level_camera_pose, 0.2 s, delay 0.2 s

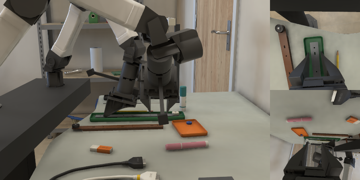R 57 257 798, 4 70 71, -100 -1 7, 42. L -111 355 1083, -27 96 1, 1 0 100, 37. Camera 382, -1 25 97, 100 2 0
R514564450504570571400499507042 L472589521473596501501500600037

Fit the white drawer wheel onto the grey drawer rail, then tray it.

R514564450504570571400499507041 L468578523473596500500500600037
